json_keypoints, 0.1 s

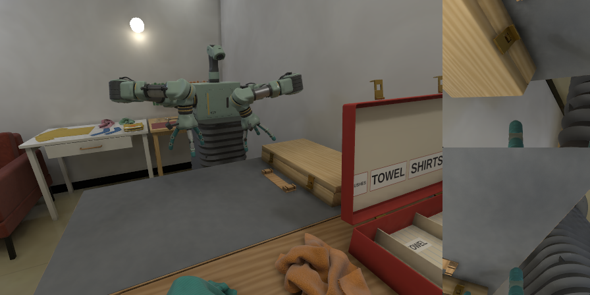R 423 -264 189, 0 0 -100, -100 0 0, 142, tips 0 -81 147, 71 41 146, -71 41 146. L 393 101 163, 6 44 -90, 4 -90 -44, 142, tips 0 82 147, 71 -42 147, -71 -42 146. Base. Camera 1248 -411 484, -88 32 -34, 35 94 -3
{"right": {"points": [423.6, -263.8, 309.1, 504.5, -263.3, 189.0, 342.4, -263.8, 189.2], "thumb": [0.0, -81.0, 146.8], "index": [71.4, 41.1, 146.5], "middle": [-71.0, 40.9, 146.4]}, "left": {"points": [385.9, 48.7, 270.4, 396.3, 28.3, 127.4, 390.3, 174.1, 198.1], "thumb": [0.0, 82.2, 146.8], "index": [70.7, -42.0, 146.6], "middle": [-71.5, -42.0, 146.5]}, "base": [0.0, 0.0, 0.000]}

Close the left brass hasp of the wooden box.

{"right": {"points": [423.6, -263.6, 308.8, 504.6, -263.3, 188.8, 342.5, -263.8, 188.9], "thumb": [0.0, -82.2, 146.6], "index": [71.4, 41.1, 146.6], "middle": [-70.5, 41.1, 146.7]}, "left": {"points": [386.0, 44.3, 292.5, 396.0, 20.3, 150.0, 390.2, 167.8, 217.0], "thumb": [0.0, 82.7, 146.3], "index": [71.4, -40.9, 146.8], "middle": [-71.3, -40.9, 146.6]}}
